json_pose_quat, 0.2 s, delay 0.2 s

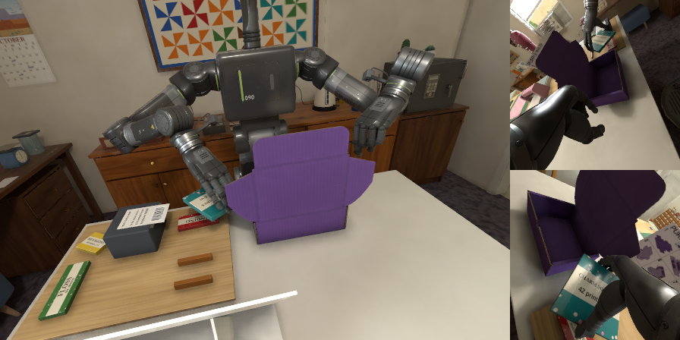R 457 -193 104, 1 0 -100, 79 62 0, 96, tips 15 -23 117, 21 115 120, 4 113 121, -13 113 118, -28 105 102. L 452 210 165, 0 0 -100, -34 94 0, 14, tips 15 -27 125, 15 -67 125, 6 -43 74, -10 -40 66, -21 -39 60. Base. Camera 976 -146 458, -87 9 -49, 16 98 -10
{"right": {"position": [0.457, -0.193, 0.104], "rotation": [0.004, 0.438, 0.899, 0.000], "gripper": 0.096, "thumb": [0.015, -0.023, 0.117], "index": [0.021, 0.115, 0.120], "middle": [0.004, 0.113, 0.121], "ring": [-0.013, 0.113, 0.118], "little": [-0.028, 0.105, 0.102]}, "left": {"position": [0.452, 0.210, 0.165], "rotation": [0.002, -0.175, 0.985, 0.000], "gripper": 0.014, "thumb": [0.015, -0.027, 0.125], "index": [0.015, -0.067, 0.125], "middle": [0.006, -0.043, 0.074], "ring": [-0.010, -0.040, 0.066], "little": [-0.021, -0.039, 0.060]}, "base": [0.000, 0.000, 0.000]}

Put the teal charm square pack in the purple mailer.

{"right": {"position": [0.416, -0.125, 0.134], "rotation": [0.001, 0.293, 0.956, 0.001], "thumb": [0.012, -0.015, 0.120], "index": [0.021, 0.104, 0.123], "middle": [0.004, 0.109, 0.123], "ring": [-0.012, 0.106, 0.120]}, "left": {"gripper": 0.013, "middle": [0.007, -0.043, 0.073], "ring": [-0.010, -0.040, 0.065], "little": [-0.021, -0.039, 0.059]}}
